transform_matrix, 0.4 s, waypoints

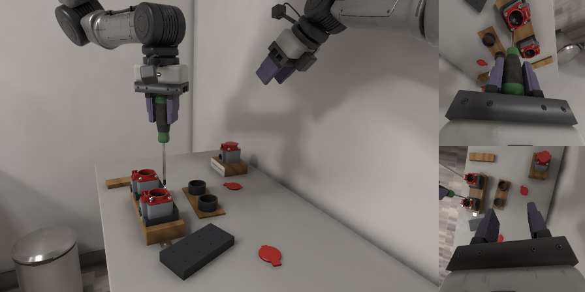R 293 -176 346, 29 60 -74, 91 -42 1, 50. L 142 18 257, 6 1 -100, -14 99 0, 29. Base. Camera -353 -271 372, 91 30 -30, 33 -94 4
right matrix: 0.312 0.906 0.286 0.293 0.676 -0.423 0.603 -0.176 0.668 0.005 -0.745 0.346; gripper: 0.050
left matrix: -0.988 -0.143 0.061 0.142 -0.142 0.990 0.009 0.018 -0.061 0.000 -0.998 0.257; gripper: 0.029
base: 0.000 0.000 0.000

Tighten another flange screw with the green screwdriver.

right matrix: 0.312 0.906 0.286 0.294 0.676 -0.423 0.603 -0.176 0.668 0.006 -0.744 0.346
left matrix: -0.441 -0.897 0.027 0.141 -0.895 0.442 0.054 0.019 -0.060 0.000 -0.998 0.257; gripper: 0.000
